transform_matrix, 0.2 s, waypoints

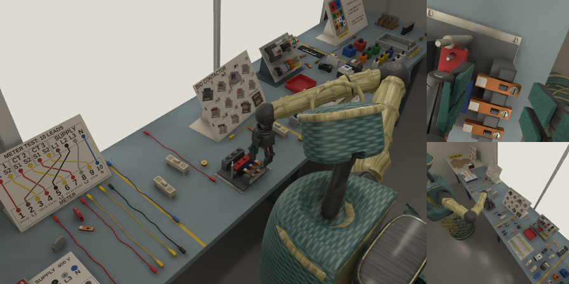R 522 -366 109, 1 0 -100, -100 1 -1, 64. Base. Camera -178 663 1298, 51 -54 -67, -73 -69 0
matrix: -0.005 -1.000 0.009 0.522 -1.000 0.005 0.001 -0.366 -0.001 -0.009 -1.000 0.109; gripper: 0.064
base: 0.000 0.000 0.000

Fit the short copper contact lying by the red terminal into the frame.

matrix: -0.005 -1.000 0.006 0.523 -1.000 0.006 0.001 -0.364 -0.001 -0.006 -1.000 0.142
